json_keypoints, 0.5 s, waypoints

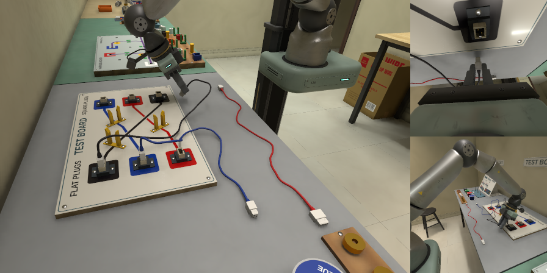R 110 -480 845, -1 50 -86, -100 1 2, 15. Camera 823 -648 1172, -78 27 -57, 30 95 4
{"arm": {"points": [111.5, -540.8, 948.9, 127.6, -480.5, 845.0, 93.1, -480.3, 845.5]}}

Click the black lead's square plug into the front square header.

{"arm": {"points": [111.5, -542.7, 942.2, 127.8, -484.5, 837.3, 95.1, -484.6, 837.2]}}
